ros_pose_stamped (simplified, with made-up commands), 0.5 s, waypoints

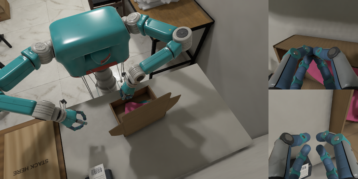R 472 -193 163, 12 42 -90, 69 62 38, 20, tips 0 -17 123, 16 0 123, 0 17 123, -16 0 123. L 383 58 79, 1 -42 -91, -73 62 -29, 3, tips 0 7 122, 7 0 123, 0 -8 123, -8 0 122. Base. Camera 811 -25 944, -46 16 -88, 39 92 -3
right_pose: {position: {x: 0.4724, y: -0.1926, z: 0.1627}, orientation: {x: -0.375, y: -0.899, z: -0.224, w: 0.027}}
right_gripper: {position: 0.0199}
right_thumb: {thumb_x: 0.0000, thumb_y: -0.0165, thumb_z: 0.1230}
right_index: {index_x: 0.0163, index_y: 0.0000, index_z: 0.1232}
right_middle: {middle_x: 0.0000, middle_y: 0.0167, middle_z: 0.1232}
right_ring: {ring_x: -0.0160, ring_y: 0.0000, ring_z: 0.1228}
left_pose: {position: {x: 0.3826, y: 0.0577, z: 0.0788}, orientation: {x: 0.389, y: -0.896, z: 0.198, w: 0.081}}
left_gripper: {position: 0.0026}
left_thumb: {thumb_x: 0.0000, thumb_y: 0.0075, thumb_z: 0.1223}
left_index: {index_x: 0.0069, index_y: 0.0000, index_z: 0.1228}
left_middle: {middle_x: 0.0000, middle_y: -0.0085, middle_z: 0.1227}
left_ring: {ring_x: -0.0079, ring_y: 0.0000, ring_z: 0.1224}
base: {forward: 0.0000, left: 0.0000, turn_left: 0.000}

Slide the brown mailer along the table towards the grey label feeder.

right_pose: {position: {x: 0.4726, y: -0.1558, z: 0.1607}, orientation: {x: -0.330, y: -0.918, z: -0.219, w: 0.021}}
right_gripper: {position: 0.0203}
right_thumb: {thumb_x: 0.0000, thumb_y: -0.0167, thumb_z: 0.1230}
right_index: {index_x: 0.0167, index_y: 0.0000, index_z: 0.1233}
right_middle: {middle_x: 0.0000, middle_y: 0.0176, middle_z: 0.1233}
right_ring: {ring_x: -0.0163, ring_y: 0.0000, ring_z: 0.1230}
left_pose: {position: {x: 0.3869, y: 0.0060, z: 0.0788}, orientation: {x: 0.395, y: -0.893, z: 0.200, w: 0.078}}
left_gripper: {position: 0.0000}
left_thumb: {thumb_x: 0.0010, thumb_y: -0.0044, thumb_z: 0.1152}
left_index: {index_x: -0.0120, index_y: 0.0010, index_z: 0.1108}
left_middle: {middle_x: 0.0040, middle_y: 0.0095, middle_z: 0.1112}
left_ring: {ring_x: 0.0091, ring_y: 0.0010, ring_z: 0.1123}
base: {forward: -0.0002, left: 0.0000, turn_left: -0.001}
